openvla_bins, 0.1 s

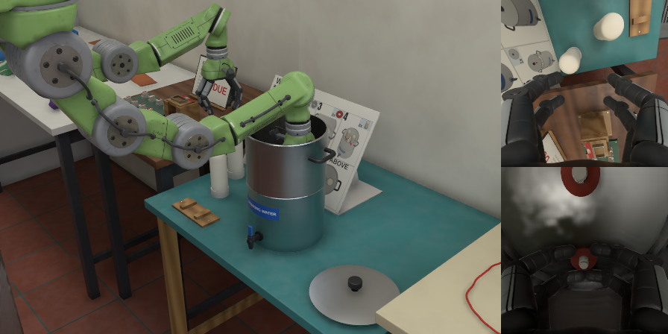R 124 49 1449, 7 89 44, 70 -36 62, 15, tips 18 -17 130, 18 14 131, -18 7 130, -18 -6 129. L -89 -177 1704, 3 88 47, -89 24 -39, 57, tips 18 37 146, 18 -36 146, -18 -37 147, -18 36 146. Base. Camera 886, -3 -88 -47

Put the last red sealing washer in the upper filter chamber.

128 128 128 128 128 128 35 128 127 128 128 129 128 128 129 128 128 127 128 130 130 130 128 127 128 117 128 128 128 128 128 128 128 128 128 128 128 128 128 128 128
